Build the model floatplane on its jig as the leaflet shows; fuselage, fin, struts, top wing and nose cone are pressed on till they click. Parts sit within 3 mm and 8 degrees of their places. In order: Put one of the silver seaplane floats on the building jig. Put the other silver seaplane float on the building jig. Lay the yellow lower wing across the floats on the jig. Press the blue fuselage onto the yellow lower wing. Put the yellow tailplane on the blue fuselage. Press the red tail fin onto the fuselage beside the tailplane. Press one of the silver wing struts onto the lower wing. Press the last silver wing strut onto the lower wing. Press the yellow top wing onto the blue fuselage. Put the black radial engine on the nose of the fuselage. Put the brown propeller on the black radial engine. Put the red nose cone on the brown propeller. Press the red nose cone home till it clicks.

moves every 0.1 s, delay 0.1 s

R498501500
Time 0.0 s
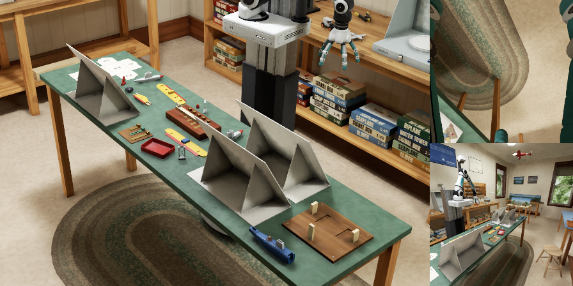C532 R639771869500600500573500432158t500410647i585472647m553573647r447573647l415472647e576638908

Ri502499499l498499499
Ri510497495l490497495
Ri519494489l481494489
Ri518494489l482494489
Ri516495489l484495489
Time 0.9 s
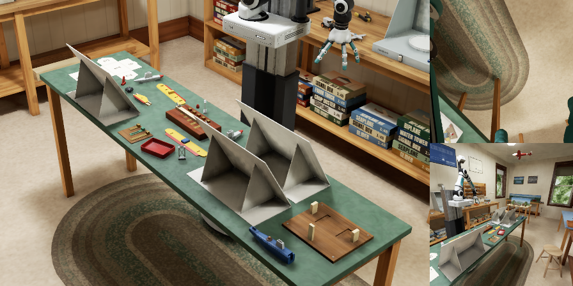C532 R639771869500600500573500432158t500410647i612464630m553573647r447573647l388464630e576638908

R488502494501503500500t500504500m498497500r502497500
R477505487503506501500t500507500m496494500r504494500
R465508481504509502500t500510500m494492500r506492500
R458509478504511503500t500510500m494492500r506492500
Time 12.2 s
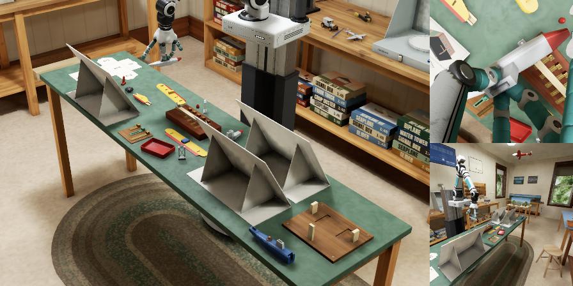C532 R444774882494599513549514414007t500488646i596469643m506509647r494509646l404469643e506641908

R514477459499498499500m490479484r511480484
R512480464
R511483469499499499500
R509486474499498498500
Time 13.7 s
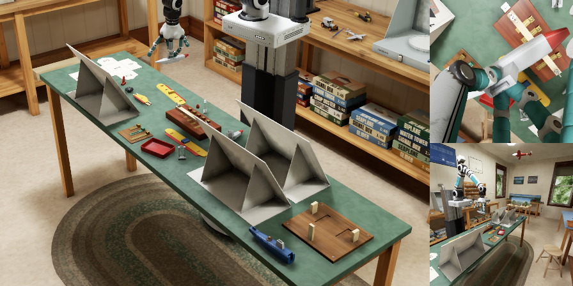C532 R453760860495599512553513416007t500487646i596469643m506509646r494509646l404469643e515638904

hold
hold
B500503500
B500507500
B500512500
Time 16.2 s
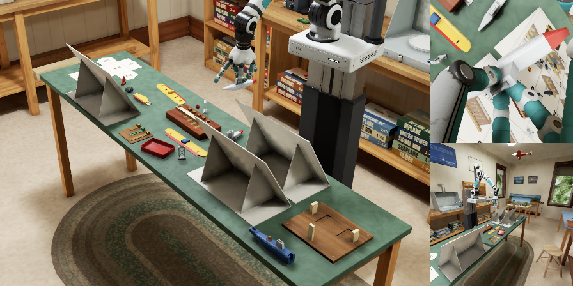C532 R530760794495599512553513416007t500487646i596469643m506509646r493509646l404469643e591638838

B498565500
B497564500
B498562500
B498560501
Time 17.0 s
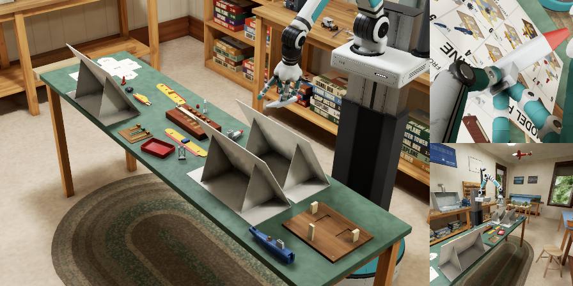C532 R570760758495599512553513416007t500487646i596469643m506509646r493509646l404469643e632638802

B499545500
B499541500
B499537500
B499532500
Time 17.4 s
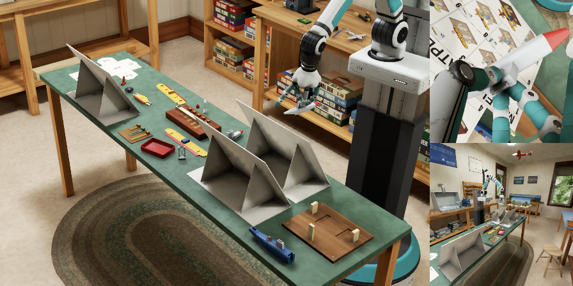C532 R586760745495599512553513416007t500487646i596469643m506509646r493509646l404469643e647638789

B499527500
B499523500
B499519500
B499514500
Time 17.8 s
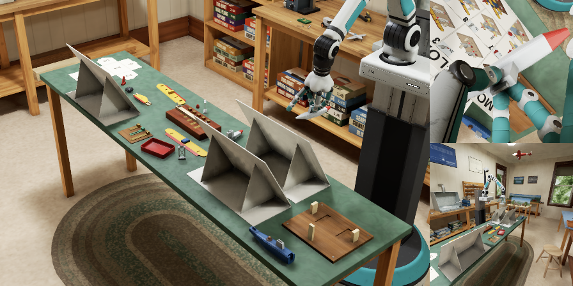C532 R595760737495599512553513416007t500487646i596469643m506509646r493509646l404469643e656638781

B500508500
R498501500
hold
hold
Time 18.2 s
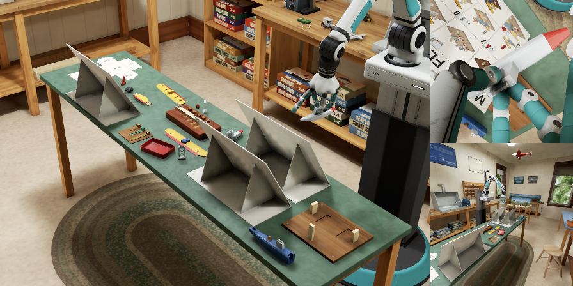C532 R598760734495599512553513416007t500487646i596469643m506509646r493509646l404469643e660638779

hold
hold
Rt500525483m493478485r508479485
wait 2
R502503485
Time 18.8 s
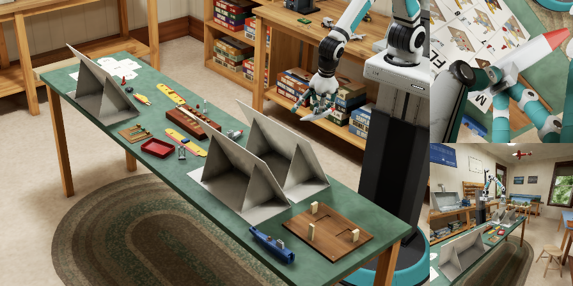C532 R598760734495599512553513416007t500487646i596469643m506509646r493509646l404469643e660638779

R505504470500499500500
R507506457500497499500
R508509451499497499500
R508517450499496498500
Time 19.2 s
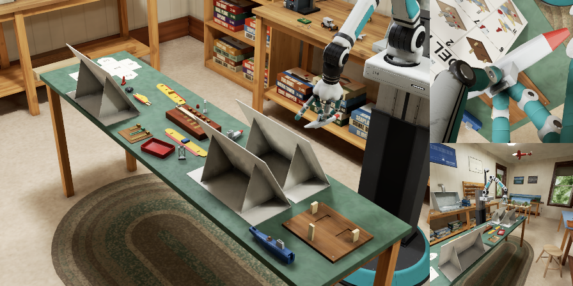C532 R601762721495599511555512417007t500487646i596469643m506509646r493509646l404469643e658641773

R506525453499495498500
R502535458499496499500
R500542463499497499500
R498545466
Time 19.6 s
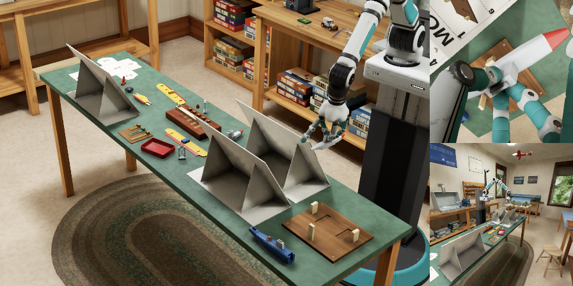C532 R603774701496599511560511421007t500487646i596469643m506509646r493509646l404469643e654650759

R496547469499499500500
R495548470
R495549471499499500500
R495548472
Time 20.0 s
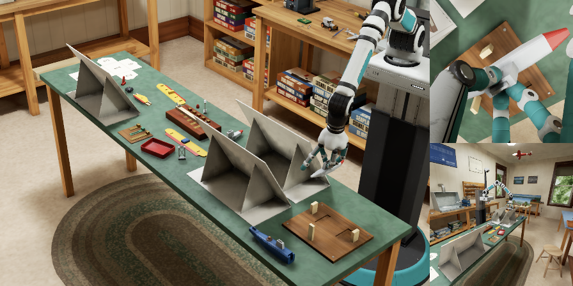C532 R603793688497599510561510422007t500487646i596469643m506509646r493509646l404469643e648666746

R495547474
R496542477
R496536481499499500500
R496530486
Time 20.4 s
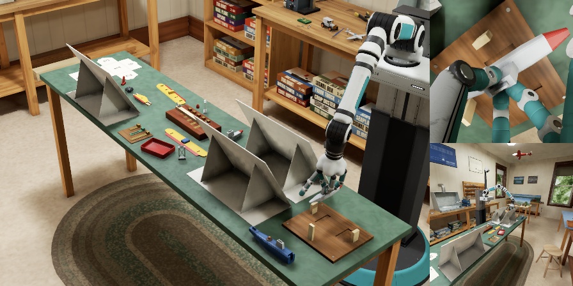C532 R602812677497599510562510422007t500487646i596469643m506509646r493509646l404469643e644684736

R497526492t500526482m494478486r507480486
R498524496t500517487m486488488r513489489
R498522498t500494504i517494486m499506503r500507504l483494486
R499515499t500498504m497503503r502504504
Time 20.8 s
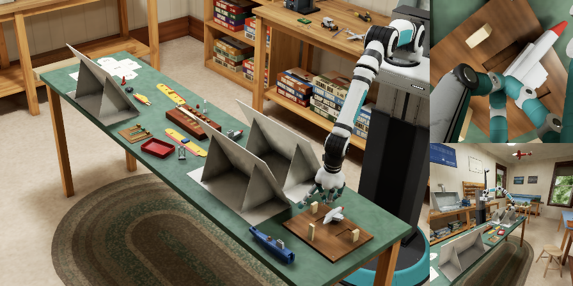C532 R601823674497599510563509423000t500494643i596469642m506503644r494503643l404469642e643695732

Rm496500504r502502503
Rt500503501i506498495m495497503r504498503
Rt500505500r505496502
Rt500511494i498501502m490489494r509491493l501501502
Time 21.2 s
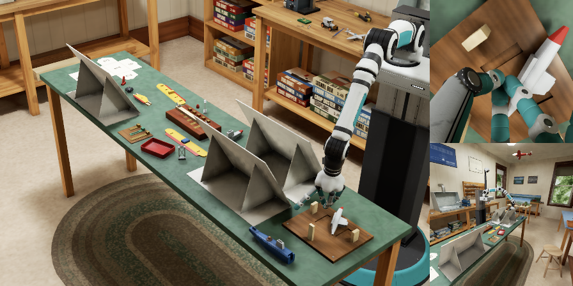C532 R601825675497600509563509423001t500492647i613463629m506506651r493506650l388463629e643697732

Rt500520486i495502505m483480486r515483484l503501503
Rt500518488i494502505m484482487r514484487l506502505
Rt500511494i494502505m488488492r511489493l506502505
R503503499501496502500t500504496i497501503m492493495r507494496l503501502
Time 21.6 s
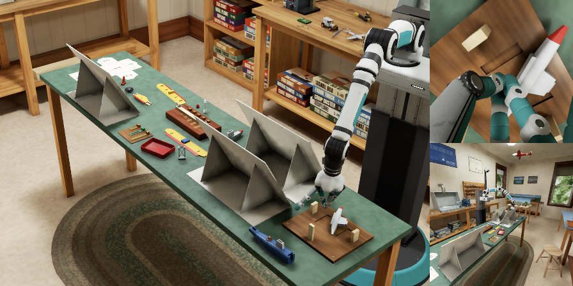C532 R601825674497600509563509423000t500496646i608465634m505504650r494504649l392465633e643697732

R510503498502491505500t500485500i502499498m504510500r494513501l498499499
R516503497503487507500t500467501i506498495m516527499r485525499l494498496
R518503497503485508500t500463503i506498494m519530498r483529499l494498495
R518504497504485509500t500476500m516524498r487520498
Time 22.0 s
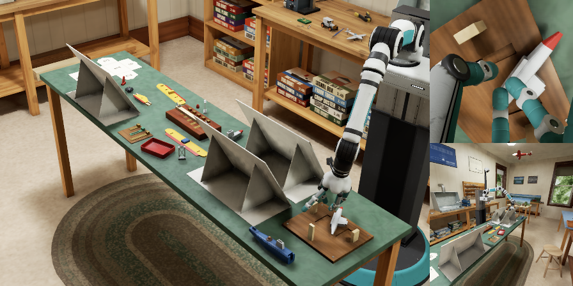C532 R606825674488599511572517433030t500473647i610464632m512516650r486518649l390464631e647695730

R518504496505485509500m510514498r491512498
R518505496505485508500i504499496m504506498
R518506497505485508500i504499496
R516507498506487508500t500501500r500501500
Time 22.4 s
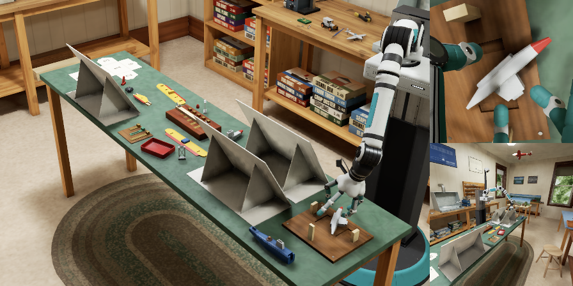C532 R614826673472595513582531452068t500457646i610464632m524534647r475533647l387463629e655693727

R514509498506489507500i504499496
R509513498504493504500
R503519499i504499496
R499520499
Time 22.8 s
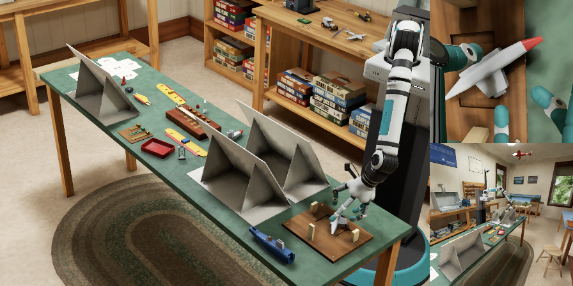C532 R620830673462591515585540466068t500458646i610464632m525535647r475534647l387463629e662695723

R498516499
R498510499
hold
hold
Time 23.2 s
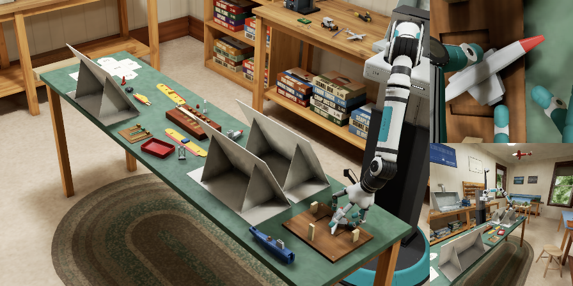C532 R620836672463591515585540466068t500458646i610464632m525535647r475534647l387463629e662701722

R499502500
R499504500
R498505501
R497504501
R496503501
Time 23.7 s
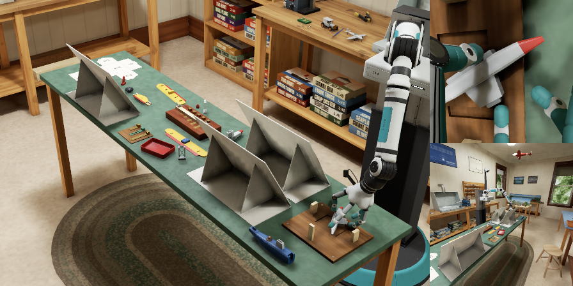C532 R620837673463591515585540466068t500458646i610464632m525535647r476534647l387463629e662701722

R496503501
R496503501
R495501501r499501500
R495500501
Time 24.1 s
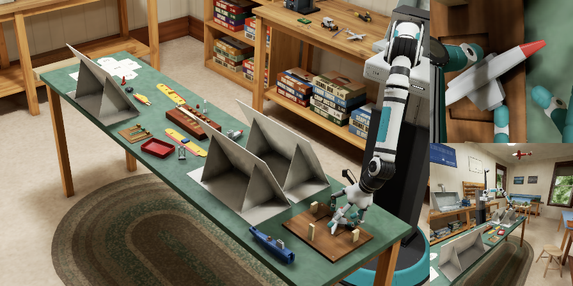C532 R619837673463592515585540466068t500458646i610464632m525535647r476534647l387463629e661701722

R496499500
R497498500
R497498500
R496497500
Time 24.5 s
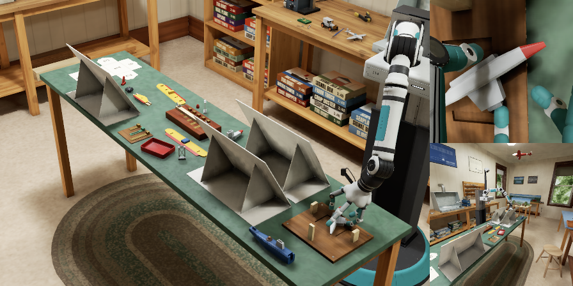C532 R618836674463592515585540466069t500458646i610464632m525535647r475535647l387463629e660700723

R495496500
R495496500
R495497501
R494496501
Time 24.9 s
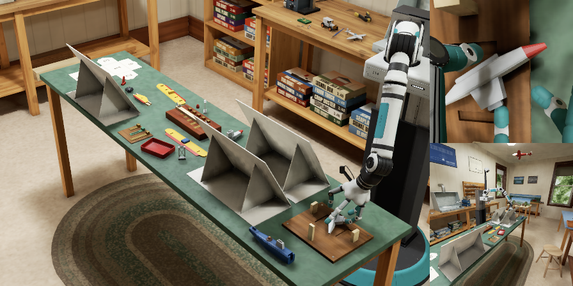C532 R616833674463592515585540466069t500458646i610464632m525535647r475535647l387463629e660698723

R493496501
R492495502
R492495502
R492495502
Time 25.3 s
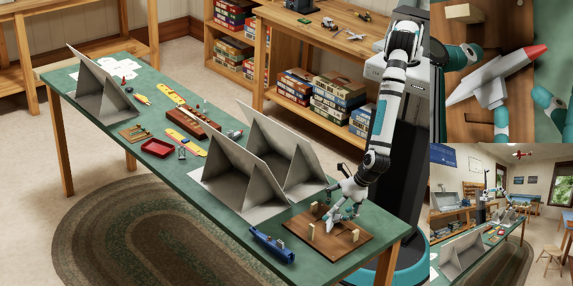C532 R614831675463592515585540466069t500458646i610464632m525535647r475535647l387463629e659696724

R492497502
R492498502
R491498502
R491498502
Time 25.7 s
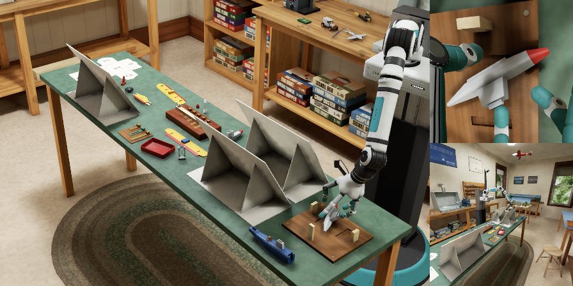C532 R611829677463592515585540466069t500458646i610464632m525535647r475535647l387463629e657694725

R491499502
R491501502
R491501502
R492502502
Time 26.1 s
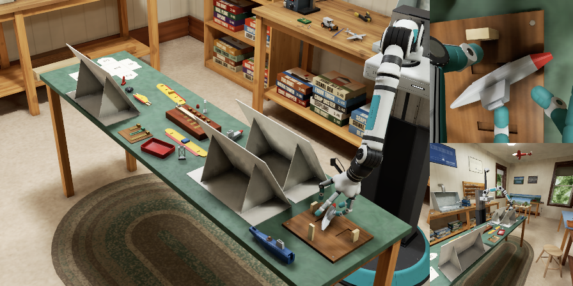C532 R607828678463592515585540466069t500458646i610464632m525535647r475535647l387463629e655694726

R493502502
R493502502
R494502501
R495503500
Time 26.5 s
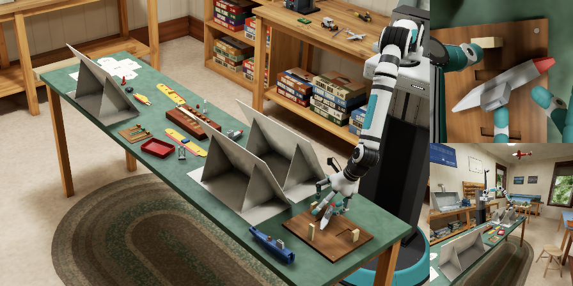C532 R605828679463592515585540466069t500458646i610464632m525535647r475535647l387463629e654694727

hold
hold
hold
hold
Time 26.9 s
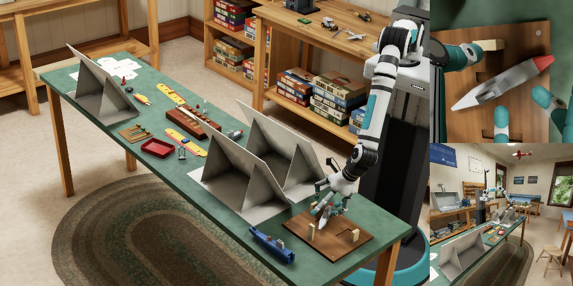C532 R604828679463591515585540466069t500458646i610464632m525535647r475535647l387463629e653694727

hold
R497502497495500498500t500503500i502499498m498497500r502497500
R496502495491500495500t500507500m496494500r504494500
R496502495490500494500t500510500m494492500r506492500
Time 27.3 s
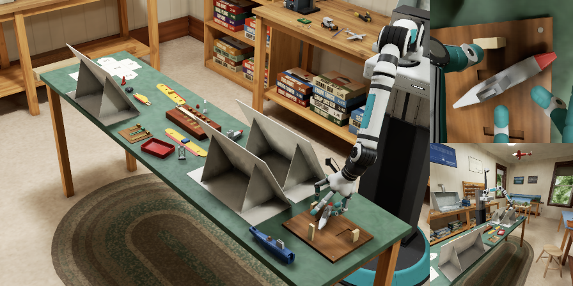C532 R604828678464593511586537465066t500460646i610464632m524533647r476533647l387463629e653693728

R497503494490499494500t500511500i503499497m493491500r507491500
R497504493490500493500t500511500m493490500r507490500
R497505494490500493500t500510500m493490500r507490500
R496506495491500494500t500506498i502499498m497495498r504495498l501501501
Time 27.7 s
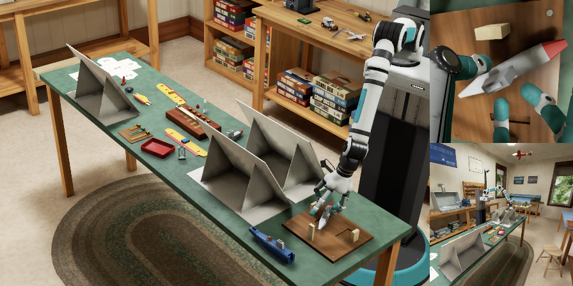C532 R604829675473596497589523460040t500473647i610464631m516523647r483523647l387463629e649690730

R497506495492500495500t500501500m499499500r501499500l501500500
R497507497494500496500t500501500m499498500r501498500
R498507498496500498500t500506498i501500499m496495498r504495498l501500501
R498505498t500516491i498501502m491487492r509487492l503501503
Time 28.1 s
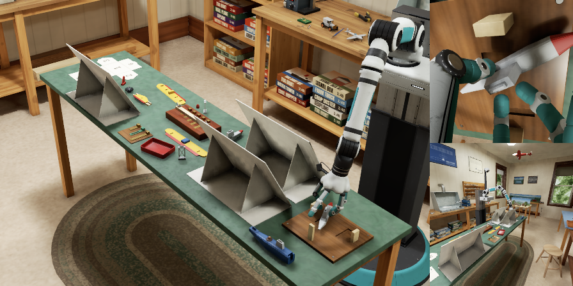C532 R603831674479597486590513458031t500477646i611464631m514519647r486519647l388463629e646690732

R498503499500500499500t500499500i502500498m500499500r500499500l499500500
Rt500503499i501500499m498497499r502497499l502501502
Rt500507497i498501502m496495497r504495497l506502505
Rt500511494i494502505m494492495r506492495l506502505
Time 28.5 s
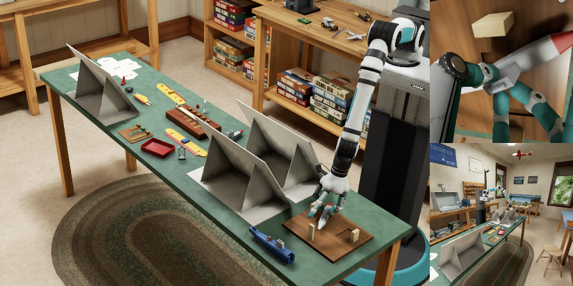C532 R603831673480597486590512458016t500484643i610465632m510513644r490513644l389464631e645691733

Rt500492505i504499496m504506504r496506504l497499497
Rt500489506i504498496m506508505r494508505
Rt500488506i506498494m507509505r493508505
Rt500496501m503503501r497503501
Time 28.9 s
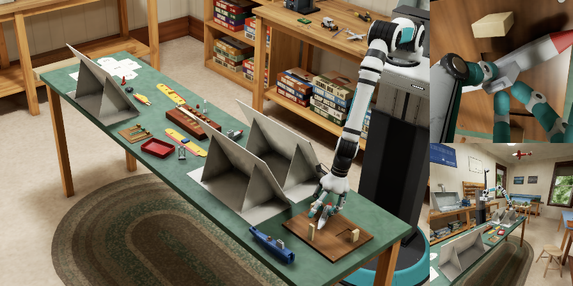C532 R603831673480597486590512458026t500479647i611464631m512517646r488517647l389464631e645690733

Rt500505500m498497500r502497500
R497503499t500508499m496494499r504494499
Rt500507499
Rt500507499m496495499r504495499
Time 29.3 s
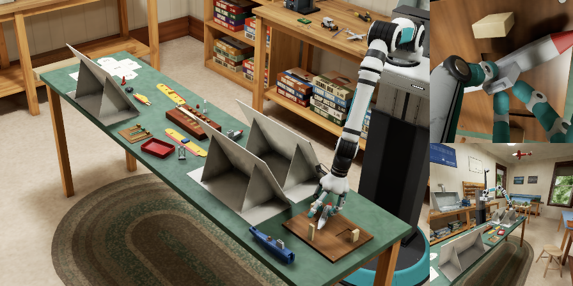C532 R603832673480597486590512458021t500482647i612464629m511515647r489515647l388463629e645691733

Rt500506500m497496500r503496500
Rt500505500m497496500r503496500
Rt500501500m500499500r501499500
Rt500509494i499500501m496494495r505494495l501501502
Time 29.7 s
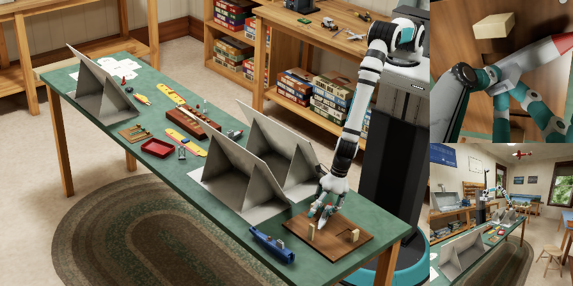C532 R603832673480597486590512458012t500487648i613464629m508512647r491512648l388463629e645691733

Rt500519487i497501503m491487489r510487489l505502504
R498501499t500526480i495502505m487481484r513481484l506502505
R498497499500503499500t500524482i494502505m488482486l506502505
R498495500500507499500i494502505r511481486l506502505
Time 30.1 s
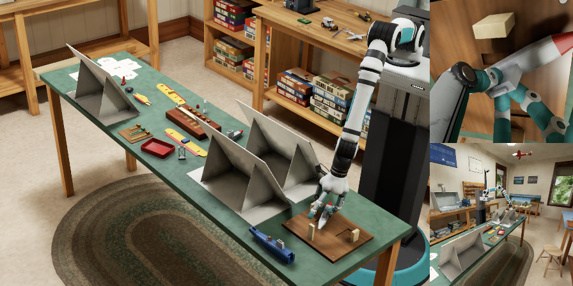C532 R603832673480597486590512458008t500489645i609465632m507511645r494511646l392465633e645691733

R498495500500510499500t500523484i494502505l506502505
R498496500500512499500i494502504l506502504
R497497500500514500500i494502504r510481486l506502504
R497499500500515500500i493502504l507502504
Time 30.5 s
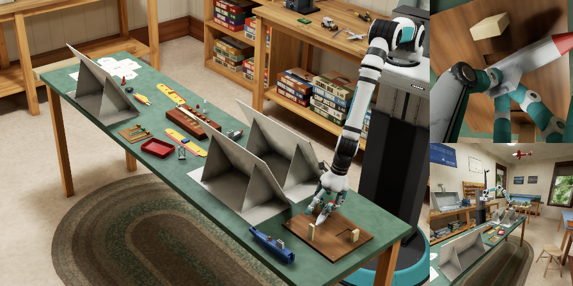C532 R602829674480597489582511444008t500489646i602467638m507511645r494511646l399468639e645689733

R497500499500515499500t500523483i493502504l507502504
R498501499500513499500i493502504l507502504
R498502500499511500500i494502503m489482487l506502503
R498503500500510500500i494502503
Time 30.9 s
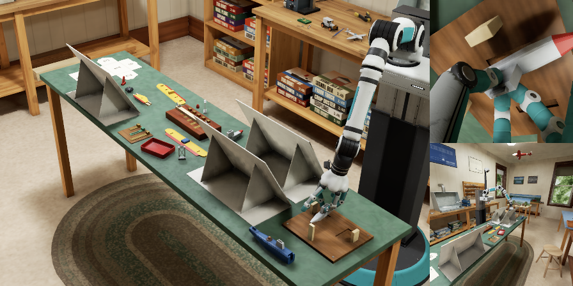C532 R602828674478597493569510428008t500489646i594470642m507511645r493511646l407470643e646690732

R498504499500508500500
R499504499500505500500
hold
R498501499500501500500
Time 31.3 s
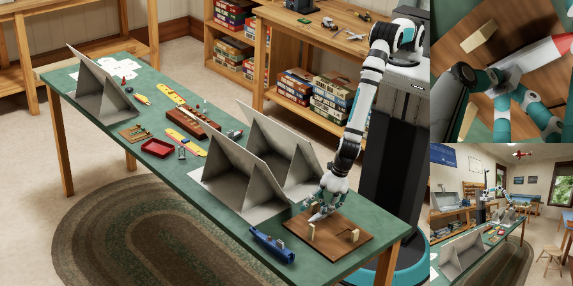C532 R602829674478597495561510421008t500489646i589471645m507511645r493511646l410471645e646691732

R498501499m490481486r509480485l501500501
hold
hold
R498503500499500498500
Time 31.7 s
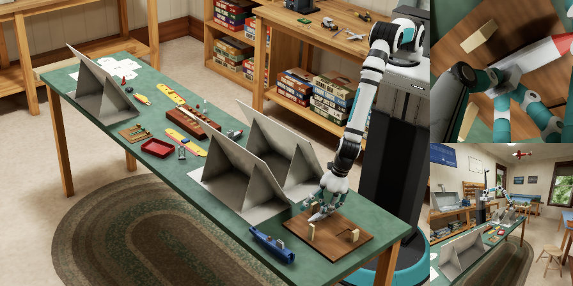C532 R602829674477597495560510421008t500489646i589471645m507511645r493511645l410471645e646691732

R497504500498500497500
R497505500498499497500
R497505500498499498500
R498506500
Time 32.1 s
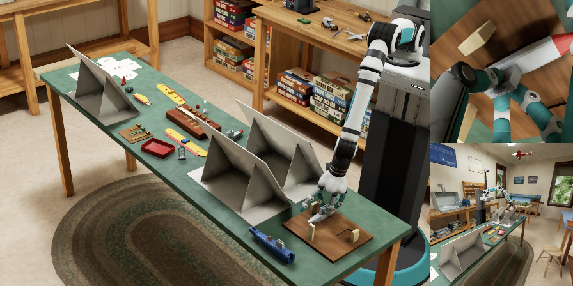C532 R601830674481598492561506421008t500489646i589471645m507511645r493511645l411471646e645691732

R498507500499500499500
R499507499
R498506499
R499506499
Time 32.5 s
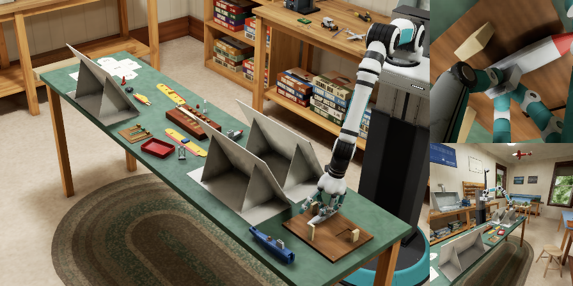C532 R601832675482598491561504421008t500489646i589471645m507511645r493511645l411471646e644693732

R499506500
Rm491481486r508480486
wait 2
Rt500515491m495488493r505487493
R498502499t500503499m499498499r501498499
R498501499t500499500m500501500r500501500
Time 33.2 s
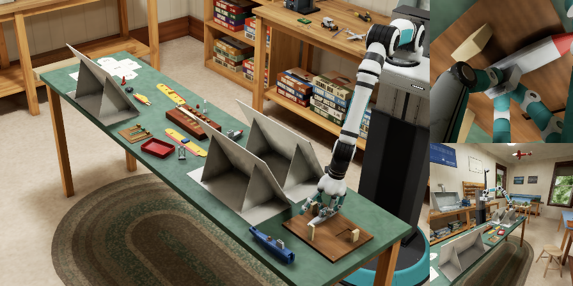C532 R601833675482598491561504421009t500488646i589471645m507511645r493511646l411471646e644694732

hold
R498501500t500500499m500500499r499500499
Rt500500499m501500499r499500499
R499500499t500497499m503503499r497503499
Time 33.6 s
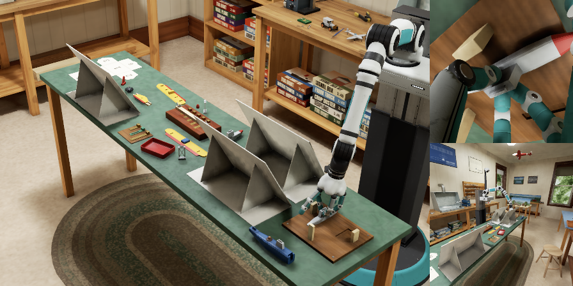C532 R601833675482598491561504421013t500486646i589471645m508513646r492513646l411471646e644694732

R499498499t500492499i510497494m505506500r495505500l489497494
R499491499t500492500i516495491m505505501r495505501l487496492
R498484500t500495501m503503502r497503502l487496492
R497479500t500499501i511496492r499501501l488496491
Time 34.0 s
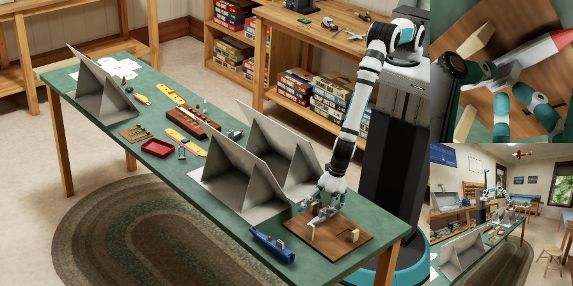C532 R601830675482598491561504421026t500479646i601468639m512517645r488517646l401468640e644692733

R495476502i509497493l489496491
R491471506i507497494l491497493
R488465510i505498496
R485459513
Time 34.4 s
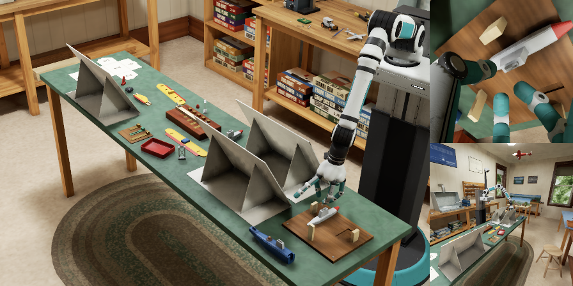C532 R599818677482598491561504421028t500479646i612464630m513518647r487518647l389464631e645683736

R482455515500499500500i501500499l499500499
R481454515
R481455517
R481457519500499499500
